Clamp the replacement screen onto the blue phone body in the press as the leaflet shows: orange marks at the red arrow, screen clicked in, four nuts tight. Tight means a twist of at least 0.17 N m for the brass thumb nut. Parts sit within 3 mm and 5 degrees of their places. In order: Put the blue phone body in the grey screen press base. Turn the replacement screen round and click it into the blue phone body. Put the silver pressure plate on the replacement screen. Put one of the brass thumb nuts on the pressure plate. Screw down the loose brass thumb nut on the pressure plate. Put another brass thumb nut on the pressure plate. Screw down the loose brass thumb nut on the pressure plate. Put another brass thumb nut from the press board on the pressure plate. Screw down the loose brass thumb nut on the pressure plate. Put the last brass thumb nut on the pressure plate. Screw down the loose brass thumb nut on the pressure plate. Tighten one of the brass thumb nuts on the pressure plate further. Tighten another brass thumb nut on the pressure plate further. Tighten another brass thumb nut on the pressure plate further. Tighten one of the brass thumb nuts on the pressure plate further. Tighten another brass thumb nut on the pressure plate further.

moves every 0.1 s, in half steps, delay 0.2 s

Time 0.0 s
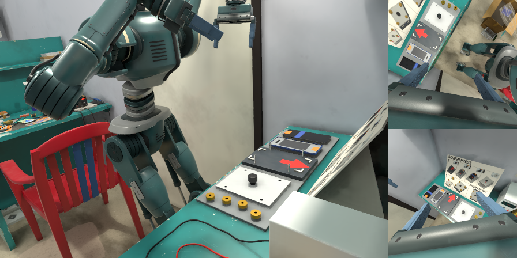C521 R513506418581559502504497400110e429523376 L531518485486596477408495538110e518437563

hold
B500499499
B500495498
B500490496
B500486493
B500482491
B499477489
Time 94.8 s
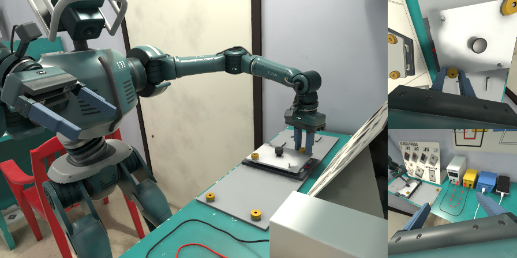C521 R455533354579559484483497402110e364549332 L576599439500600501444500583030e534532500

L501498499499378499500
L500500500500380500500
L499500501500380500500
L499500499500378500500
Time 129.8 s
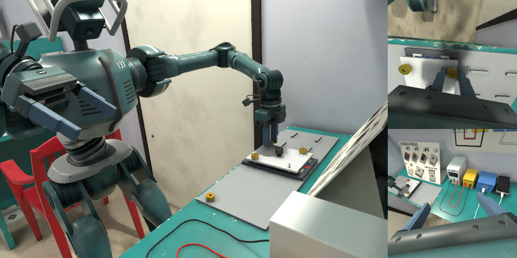C521 R455533354579559484483497402110e364549332 L555599457500600500575500566030e527528525

L500500500500380500500
L500500500500378500500e500498500
L500500500500378500500
L500500500500380500500
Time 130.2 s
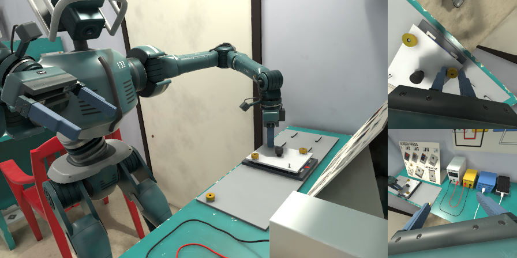C521 R455533354579559484483497402110e364549332 L555599457500600500510500599030e527529525

L500500500500380500500e499496501
L500500500500378500500
L499500499499378499500
L500500500500380500500
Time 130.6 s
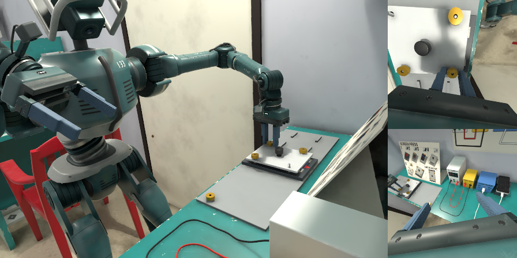C521 R455533354579559484483497402110e363549332 L555599458500600501428500570030e527528525

L500500500500380500500e500498500
L500500500500378500500
L500500500500378500500
L500500500500378500500e499494501
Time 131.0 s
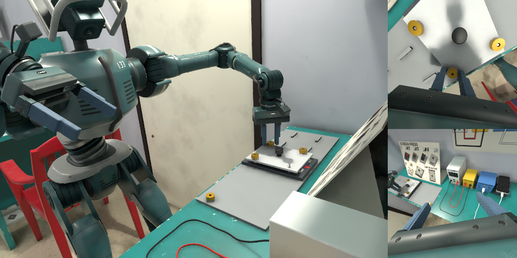C521 R455533354579559484483497402110e363549332 L555599457500600500401500488030e527529525

L500500500500380500500
L500500500500380500500
L501500501500378500500
L500500500500378500500
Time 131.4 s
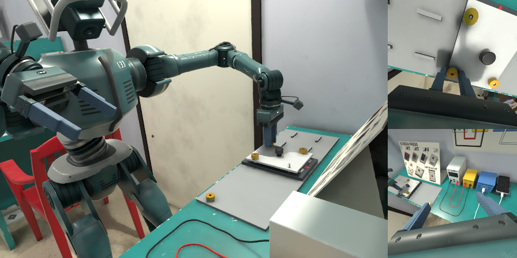C521 R455533354579559484483497402110e363549332 L555599457500600500448500415030e527528525

L500500500500380500500
L500500500500380500500e500494497
L500500500500380500500
L499500499500380500500
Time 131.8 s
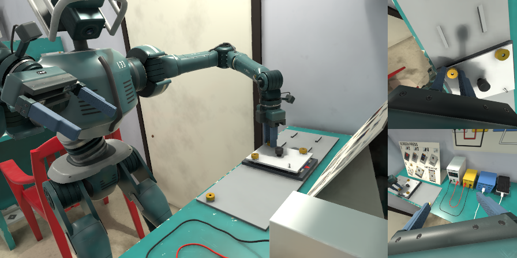C521 R455533354579559484483497402110e363549332 L555599457500600500534500406030e527529525

L500500500501380501500
L500500500501408501500
L500500500500444500486
L500500500500474500500
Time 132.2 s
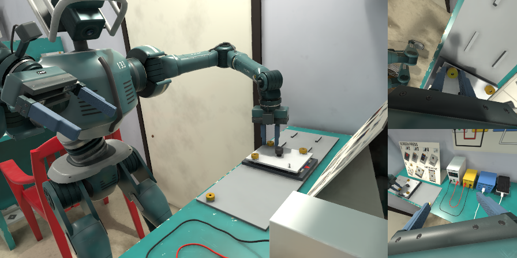C521 R455533354579559484483497402110e364549332 L555599457500600500595500468030e527528525

hold
hold
L500500500500504500500
L500500500500538500492e500496500
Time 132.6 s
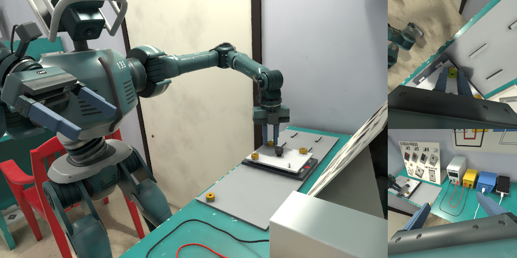C521 R455533354579559484483497402110e364549332 L555599457500600500600500493022e527529525

L500500500500584500500
L500500500500608500500
L500500500500614500500
L500500500500614500500e499494501
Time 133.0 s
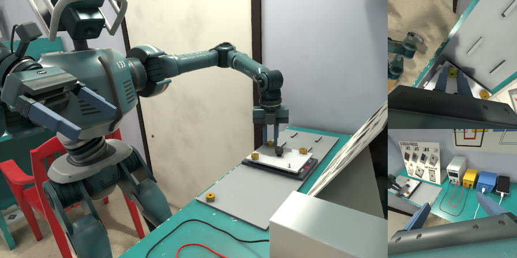C521 R455533354579559484483497402110e363549332 L555599457500600500593500464022e527528525

L500500500500614500500
L500500500500614500500
L500500500500614500500
L500500500500614500500
